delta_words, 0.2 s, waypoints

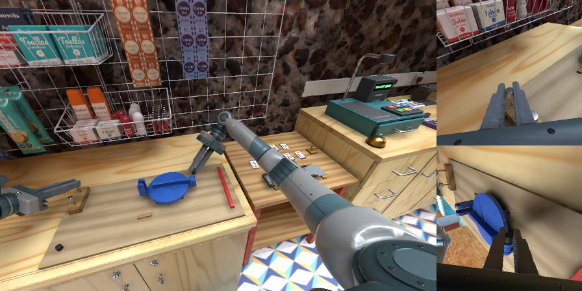R -105 520 557, -55 66 -51, 69 71 17, 15. L -546 497 458, 28 44 85, 95 0 -31, 15. Base. Camera 584, 0 57 82, 100 0 0

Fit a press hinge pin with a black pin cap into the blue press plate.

R right 0 close 15 L right 1 up 30 near 1 cw 1 close 15 B500500500
